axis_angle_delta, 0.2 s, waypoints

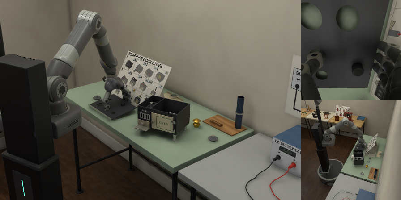R 678 96 35, 16 -6 -99, 92 -36 17, 115, tips 0 -70 176, 30 68 178, 0 68 178, -30 68 178. Base. Camera -1129 -1229 1057, 78 47 -41, 52 -86 0

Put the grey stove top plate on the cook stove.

position: -0.2 0.0 0.4; rotation: -0.38 -0.93 0.00 5.0; gripper: 10.0; thumb: 0.0 3.2 -0.1; index: 0.0 -1.7 0.0; middle: 0.0 -1.8 0.1; ring: 0.0 -1.8 0.1
base: 0.0 0.0 0.0
